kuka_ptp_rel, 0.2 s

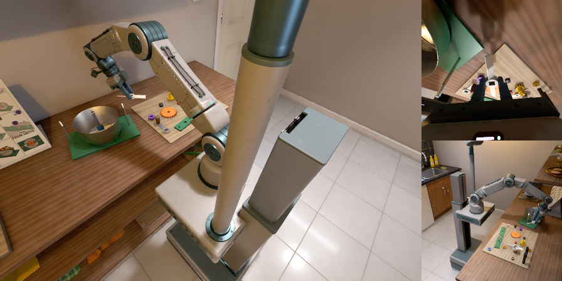R joints -2 50 7 66 -19 82 -32, 645 12 124, -26 -27 -93, 72 -70 0, 27. Torso joints 509. Base. Camera -166 336 678, 43 -52 -74, -72 -69 6

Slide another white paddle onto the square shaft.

PTP_REL {A1 -1.69, A2 -0.35, A3 -0.51, A4 -2.58, A5 3.39, A6 4.08, A7 7.52}
GRIP(17.0)
